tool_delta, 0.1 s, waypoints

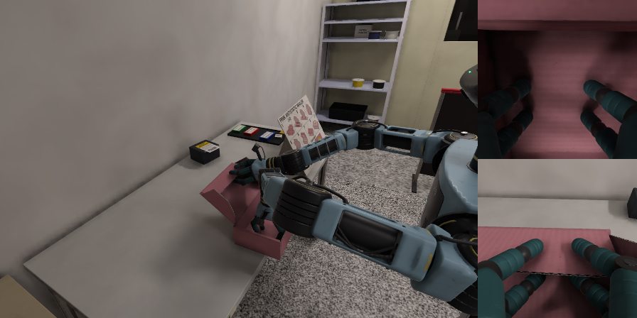R -32 518 839, -86 38 34, 38 3 92, 27, tips 18 -21 131, 19 22 132, -19 21 131, -19 -21 131. L 73 664 680, 0 100 0, -89 0 46, 51, tips 19 34 131, 19 -34 131, -19 -35 131, -19 34 131. Base. Camera 1501, -2 48 88, 100 5 0

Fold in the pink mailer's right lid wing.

R524501493500499501499t500501500i500499500m500500500r500500500 L501500510500500499507t500501500i500496501m500499500r500500500 B500500500
